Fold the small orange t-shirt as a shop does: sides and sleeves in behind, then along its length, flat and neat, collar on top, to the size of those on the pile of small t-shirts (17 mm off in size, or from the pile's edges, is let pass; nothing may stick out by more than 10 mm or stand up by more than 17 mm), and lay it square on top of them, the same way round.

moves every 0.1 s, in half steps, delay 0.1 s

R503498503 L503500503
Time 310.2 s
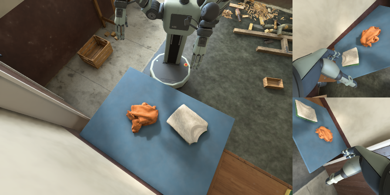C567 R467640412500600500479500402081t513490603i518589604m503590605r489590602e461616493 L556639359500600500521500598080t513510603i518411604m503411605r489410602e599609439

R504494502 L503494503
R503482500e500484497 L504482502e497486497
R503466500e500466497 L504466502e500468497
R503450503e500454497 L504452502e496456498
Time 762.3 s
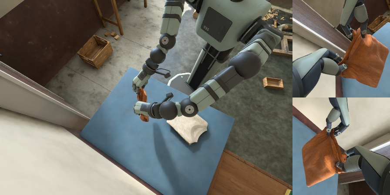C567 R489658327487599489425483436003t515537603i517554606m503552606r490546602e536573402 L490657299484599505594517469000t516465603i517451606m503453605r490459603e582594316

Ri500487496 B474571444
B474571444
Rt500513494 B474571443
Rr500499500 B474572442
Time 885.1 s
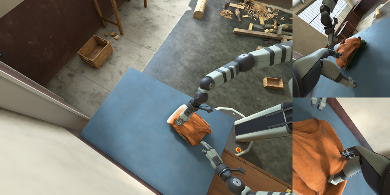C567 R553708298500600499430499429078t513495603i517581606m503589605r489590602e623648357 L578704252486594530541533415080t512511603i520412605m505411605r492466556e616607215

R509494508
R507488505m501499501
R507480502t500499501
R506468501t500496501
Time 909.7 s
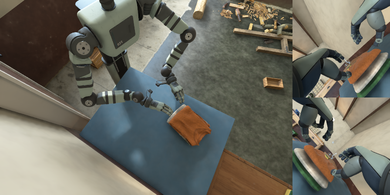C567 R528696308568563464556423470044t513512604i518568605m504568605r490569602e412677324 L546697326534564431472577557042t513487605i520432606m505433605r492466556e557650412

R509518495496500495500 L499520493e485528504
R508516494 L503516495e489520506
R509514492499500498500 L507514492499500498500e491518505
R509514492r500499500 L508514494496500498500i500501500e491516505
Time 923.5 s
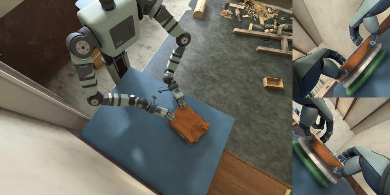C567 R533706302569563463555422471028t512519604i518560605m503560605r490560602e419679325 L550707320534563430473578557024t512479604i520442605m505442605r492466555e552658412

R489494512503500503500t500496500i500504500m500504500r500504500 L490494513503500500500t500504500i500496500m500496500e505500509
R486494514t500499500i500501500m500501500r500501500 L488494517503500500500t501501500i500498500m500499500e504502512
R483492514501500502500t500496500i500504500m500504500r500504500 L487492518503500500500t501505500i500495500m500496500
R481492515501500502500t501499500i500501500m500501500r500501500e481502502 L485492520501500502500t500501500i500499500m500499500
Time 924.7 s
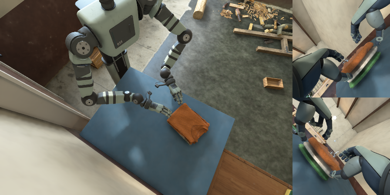C567 R526703308566567465559426469051t512507604i518571605m503572605r490572602e412678325 L545704328533567433471575560050t512492604i520429605m506429605r492466555e555658417

Li500499500
Lt514493501i500491499m500496501r500500501
Lt535476495i501481496m500485501r500501513
Lt545455482i502464486m499464496r497479540
Lt531442467i502464481m498453484r494435539
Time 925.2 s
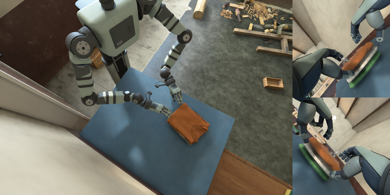C567 R526703308566567465559426469052t512507604i518571605m503572605r490572602e412678325 L545704328533567433471574560051t528485605i520420604m506423606r492467559e555658417

Lt499440461i501475484m498461480r494418514
Lt487460472r497436489
Lt487482488i500494494m500491492
Lt492495498i500495495m500497497r500492493
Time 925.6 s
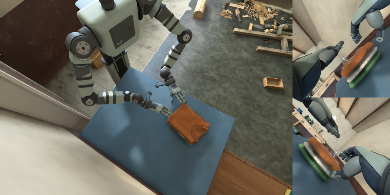C567 R526703307566567465559426469052t512507604i518571605m503572605r490572602e412678325 L545704328533567433471574560026t555418564i522384586m504374589r485390592e555658417

Ri500501500 Lr500495494
Rt514507501i500509499m500503500 Lt497499501
Rt535525495i501519496m500513501r499508500
Rt545545482i503536486m500534497r498527496
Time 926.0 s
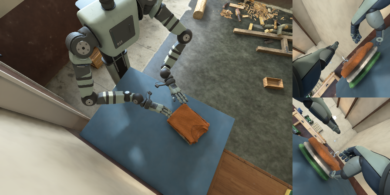C567 R526703308566567465559426469052t516508605i518574605m503572605r490572602e412678325 L545704328533567433471574560025t547413563i522379581m504371586r485380583e555658417

Rt531558467i504536481m500548485r497535490
Rt499560461i503525484m500540480r497537481 Lt501500499
Rt487540472r498524484
Rt488517488i501507493m500509491 Lt500500499
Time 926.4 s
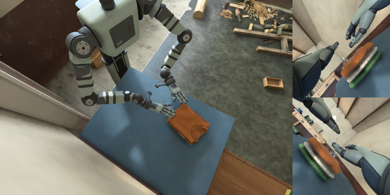C567 R526703307566567465559426469036t563568574i522614588m503620594r487608593e412678325 L545704328533567433471574560025t547413563i522379581m504371586r485379582e555658417

Rt492504500r499505496
R498498501501500502500t496501501 L500498503501500502500
R500492497503500507500t497501500 L503494500507500502500
R501486492506500511500r500501499 L506488498512500506500
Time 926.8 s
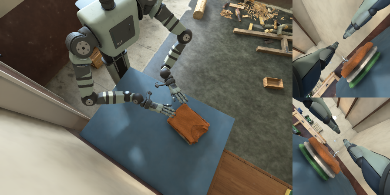C567 R526703308565567465559426468026t548586563i522620581m503629585r485622582e412678325 L545704328532567433471574560025t546413562i522379581m504371586r485379582e555658417

R502482486507500515500r500501498 L509480495515500509500
R500480484508500517500 L513478497516500507500
R500476484508500517500 L513476497516500507500
R500476484508500514500r500501499 L513476497516500507500
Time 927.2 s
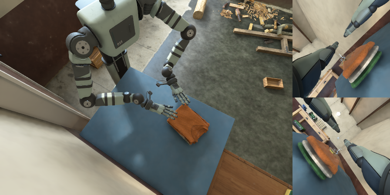C567 R526701305558575469566434465025t547587562i522621581m503629585r485622582e412674320 L547702327529575440467566567025t547413562i522379581m504371586r485379582e560651418

R502476480508500514500r500501499e504480476 L515476493516500507500
R502480480508500517500r500501498e506482479 L516480495516500507500
R503484482508500517500r500502498 L517484492515502509500
R506488479507500515500 L518488491515500509500
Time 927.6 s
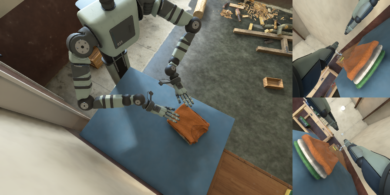C567 R527697301550583474573444461025t547587562i522621581m503629585r485622582e412670316 L550698325525582449464557574025t547413562i522379581m504371586r485379582e565642422

R509496480508500514500r500501498 L518496488516500507500
R514502479508500514500r500501498 L521502485515500506500
R517508476508500514500 L524510478515500506500
R523512474507500515500r500501499 L524516473516500507500
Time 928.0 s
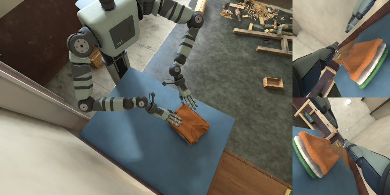C567 R528696297541589478578454458025t547587562i522621581m503629585r485621583e416666312 L554697323521588458461547579025t547413562i522379581m504371586r485379582e566638423

R529518472507500515500r500502498 L526520469516502507500
R529520469507500515500e554478487 L528522467515500506500
R529522469506500513500r500502498 L528522467515500506500
R530520471506500513500 L526522466513500507500
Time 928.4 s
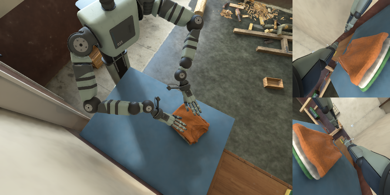C567 R533700291531594483583465456025t547587562i522621581m503629585r485622582e425663310 L560701317516593468459536584025t547413562i522379581m504371586r485379582e565638417

R528522475508500514500 L525522467513500507500e478510456
R527518476508500514500 L522520470513500507500
R521516478507500515500 L518516478515500506500
R516510485506500513500 L513510482513500507500
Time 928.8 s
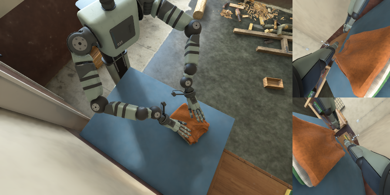C567 R539705285521597489586476454025t547587562i522621581m503629585r485622581e436660309 L565706310511597478457525587025t547413562i522379581m504371586r485379582e560639409

R507504492503500507500 L507504489508500504500
hold
hold
L498498504500500500500
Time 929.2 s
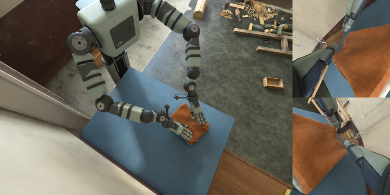C567 R542707282515599492587483454025t547587562i522621581m503629585r485622581e442657310 L568708307508598484457517588025t547413562i522379581m504371586r485379582e558638403

hold
R500500503
R500502503503500503500 L497500503504500502500
R498506504503500507500 L498504504508500504500
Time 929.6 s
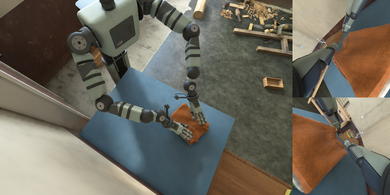C567 R541707282515598492587483454025t547587562i522621581m503629585r485622581e442658310 L568708307508598484457517588025t547413562i522379581m504371586r485379582e558638403

R498508504506500511500 L498506504509500505500
R497512505506500511500 L499508506509500505500
R498512504505500509500 L498508504509500505500
R497512503503500510500 L500508503511500504500
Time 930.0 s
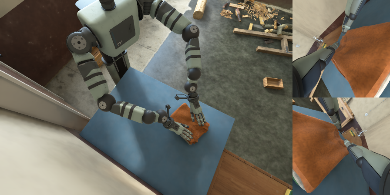C567 R541709283509599496588490453025t547587562i522621581m503629585r485622581e446656310 L567709308504599491456510589025t547413562i522379581m504371586r485379582e556638401

R498510501 L500510503
R498510501 L500510503
R497512503 L498512504
R500512503 L500510503
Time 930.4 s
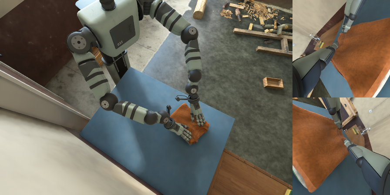C567 R541712283504600497588495453025t547587562i522621581m503629585r485622581e448655311 L568712308502600496456505590025t547413562i522379581m504371586r485379582e554638398

R498512501 L501512504
R498510501 L500512503
R498508501 L500510503
R500506503 L500506503
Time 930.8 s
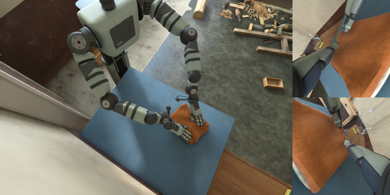C567 R541714283504600497588495453025t547587562i522621581m503629585r485622581e449656312 L568715308503600496456505590025t547413562i522379581m504371586r485379582e554639398

Rm501499501
hold
L498500501
hold
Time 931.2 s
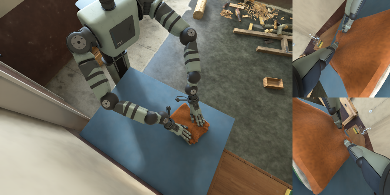C567 R541715283505600497588494453026t547587562i522621581m503629585r485622581e449656312 L568715308503600495456505590025t547413562i522379581m504371585r485379581e553640398

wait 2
Rm501498502 L500498503
R500500500
L503498503
R502500499 L505500503
R502500499 L507500502
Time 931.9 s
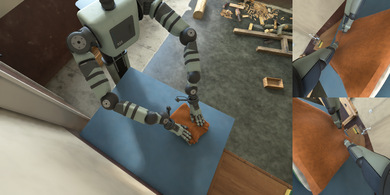C567 R542715283505600497588494453025t547587562i523621581m504629585r485622581e449656312 L568716308503600495456505590025t547413562i522379581m504371585r486379581e553640398

R502500499 L506500501
R502500499 L506498501
R502500496m500499502 L505498503m499501501
Rm499499502 L505498503
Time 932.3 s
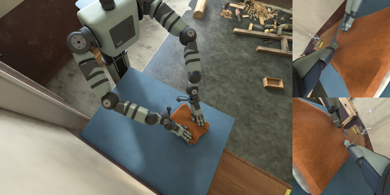C567 R542715282505600497588494453025t547587562i523621581m504629585r485622581e450656312 L570716308503600495456505590025t547413562i522379581m504371585r486379581e553640397

R502500499 L505500503
R502500499m499498502
L501500502
hold
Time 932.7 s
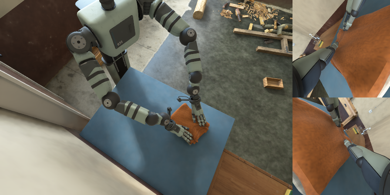C567 R543715282505600497588494453025t547587562i523621581m504629586r485622581e451655313 L571716308503600495456505590025t547413562i522379581m504371586r486379581e553640397

hold
R498500501m499498502
Rm498498502
Lm499500500
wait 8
Lm500500501
hold
Rm498499501
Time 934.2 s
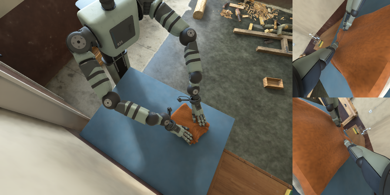C567 R543715281505600497588494453025t547587562i523621581m504629586r485622581e451655313 L571716308503600495456505590025t547413562i522379581m503371585r486379581e553640397

Lm500500499
hold
Lm500499498
Lm500499498
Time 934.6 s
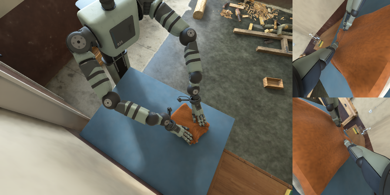C567 R543715281505600497588494453025t547587562i522621581m503629585r485622581e451655313 L571716308503600495456505590025t547413562i522379581m504372587r486379581e553640397

hold
Rm498498502
hold
Lm500499497
Lm500498497
Ri500499501 Lm500498496
Lm500498496
Lm500498495
Rm499499502 Lm500497493
Lm500497493
L498498501m500500499
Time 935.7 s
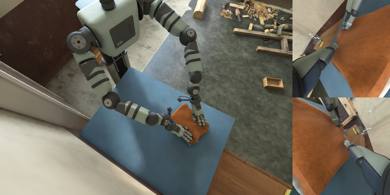C567 R543715281505600497588494453025t547587562i522620582m503629585r485622581e451655313 L571716308503600495456505590026t547413562i522379581m504370582r486379581e553640397

Lm500502504
Rm499498502 Lm500503506
hold
Ri500501500
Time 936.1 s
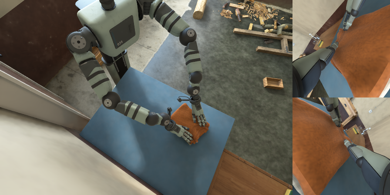C567 R543715281505600497588494453025t547587562i522620582m503629586r485622581e451655313 L571716308503600496456505590025t547413562i522379581m504370584r486379581e553640397

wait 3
Lm500501501
hold
hold
Ri500500499 Lm500501501
hold
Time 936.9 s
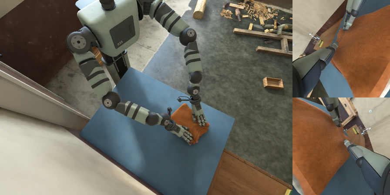C567 R543715281505600497588494453026t547587562i523621581m503629585r485622581e451655313 L571716308503600495456505590025t547413562i522379581m504371585r486379581e553640397

Ri500499500m500498503
hold
Ri500500501 Lm500501502
Rm499499500
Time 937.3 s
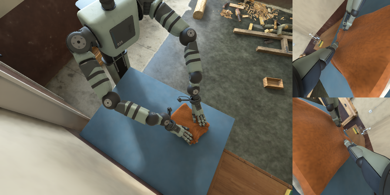C567 R543715281505600497588494453025t547587562i522620581m504629586r485622581e451655313 L571716308503600495456505590025t547413562i522379581m504371585r486379581e553640397

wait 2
Rm499499500
Lm500501501
Ri500500499m499499499 Lm500501500
Rm499500498
Ri500500499m500501497
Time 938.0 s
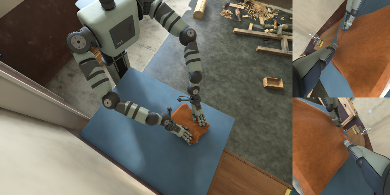C567 R543715281505600497588494453025t547587562i522621581m504628587r485622581e451655313 L571716308503600495456505590025t547413562i522379581m504371586r486379581e553640397

Ri500500501m500502495
Ri500500501m500503494
Rm499503493
Ri500500499m499501497
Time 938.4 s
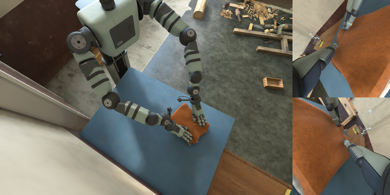C567 R543716281505600497588494453026t547587562i523621581m504630583r485622581e451655313 L571716308503600495456505590025t547413562i522379581m504371585r486379581e553640397

Rm500499501
Rm500498504
Rm500498504
Ri500501498m500498504 Lm500500502
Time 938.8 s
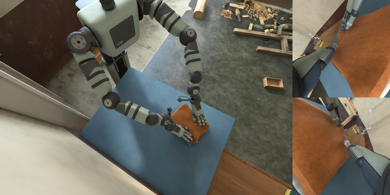C567 R543716281505600497588494453026t547587562i523620582m503631582r485622581e452655313 L571716308503600495456505590025t547413562i522379581m504371585r486379581e553640397

Rm500498504
Ri500501497
Ri500501497
Ri500501496m501498502
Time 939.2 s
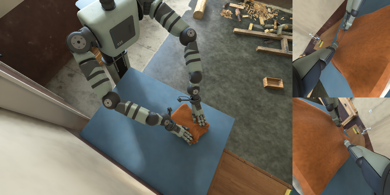C567 R543715281505600497588494453025t547587562i522620582m503630585r485622581e452655313 L571716308503600495456505590025t547413562i522379581m504371586r486379581e553640397

Ri500502495
Ri500502494
Ri500500499
Ri500501500
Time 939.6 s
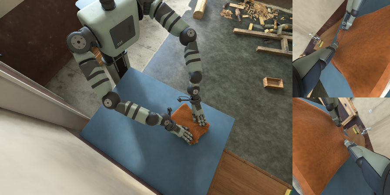C567 R543716281505600497588494453026t547587562i522622578m504630585r485622581e451655313 L571716308503600495456505590025t547413562i522379581m504371586r486379581e553640397

Ri500499504m501497503
Ri500500501
Ri500498503
hold
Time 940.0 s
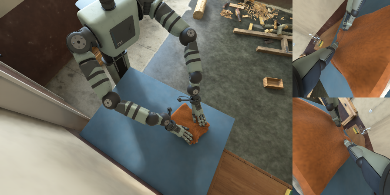C567 R543716281505600497588494453026t547587562i522621580m504629585r485622581e451655313 L571716308503600495456505590025t547413562i522379581m504371586r486379581e553640397

Lm500501500
Rm500497503
hold
Ri500499501
Rm500498504
hold
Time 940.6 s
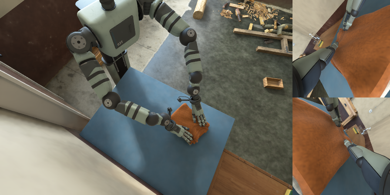C567 R543716281505600497588494453025t547587562i522621581m503629585r485622581e452655313 L571716308503600495456505590025t547413562i522379581m504371585r486379581e553640397

Rm501497504
hold
Rm501498502
hold
R497496503m501497503e509502505 L500494503
R497490503e508500504 L498488504
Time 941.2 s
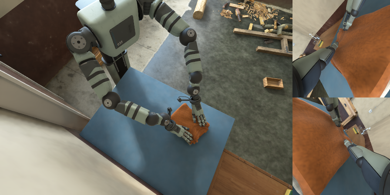C567 R543715281505600497588494453025t547587562i522620581m504629586r485622581e451655313 L571716308503600495456505590025t547413562i522379581m504371585r486379581e553640397

R498482504e507496499 L498480504
R498476501m500498501 L498476504m500500501
R498470501m499500500 L498474504m500499500
R498468501m499502498 L500472503
